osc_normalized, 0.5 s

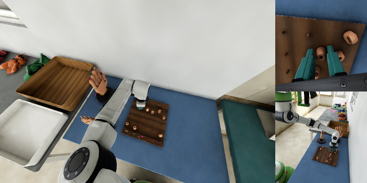R 755 229 838, 1 0 -100, 99 14 1, 28. Base. Head 10 59. Camera 509 207 1438, 51 9 -86, 17 -99 0

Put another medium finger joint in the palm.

[0.001, 0.000, -0.003, 0.000, 0.000, 0.000, 0.80, 0.000, 0.000, 0.000, 0.000, 0.000]
